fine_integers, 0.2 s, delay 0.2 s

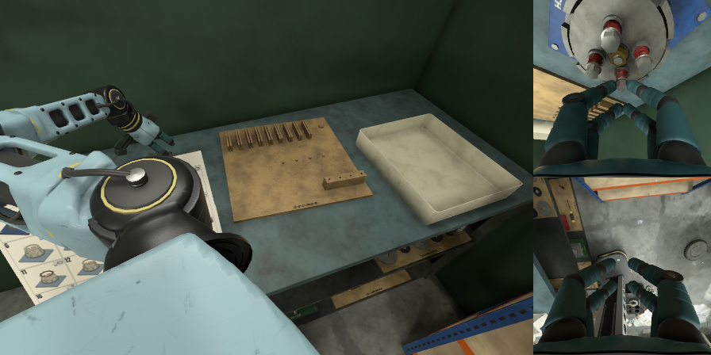R 434 -258 274, 0 0 -100, -30 -95 0, 15, tips 19 -16 131, 19 15 131, -19 16 131, -19 -16 131. L 130 722 121, 40 15 -90, -35 94 0, 11, tips 20 13 131, 19 -14 131, -19 -6 131, -19 8 131. Base. Head 58 49. Camera 92 68 636, 34 56 -75, 85 -52 0
43364,-25850,27366,31037,-4709,50,1474,1860,-1557,13064,1857,1538,13099,-1857,1576,13071,-1857,-1564,13070,13043,72233,12139,-4849,26604,1123,1113,1962,1294,13058,1857,-1439,13125,-1857,-566,13112,-1857,826,13069,0,0,0,10204,8497

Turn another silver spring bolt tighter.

43343,-25859,27375,31044,-4709,49,1474,1861,-1559,13042,1857,1524,13093,-1857,1577,13073,-1857,-1533,13026,13007,72095,13103,-4730,26689,998,2400,1847,1831,13046,1857,-1916,13114,-1857,-1766,13112,-1857,1726,13069,9,-19,-1,10186,8496
